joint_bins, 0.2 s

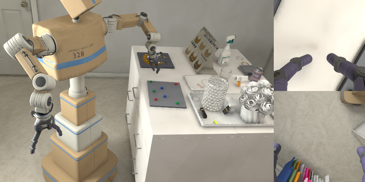R joints -47 138 11 79 -48 38 30, 405 -525 176, 0 0 -100, 0 100 0, 126, tips 0 -74 146, 0 74 147. L joints 85 84 -104 115 -76 -28 -77, 267 558 57, 10 32 -94, 95 -31 0, 24, tips 0 21 146, 0 -20 146. Torso joints 623. Base. Camera 1188 -994 1071, -47 68 -56, 78 62 9

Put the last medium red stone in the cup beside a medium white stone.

128 128 128 128 128 128 128 255 128 128 128 128 128 128 128 105 134 122 126 139 123 49 128 128 128 128 128 128 128 128 128 128
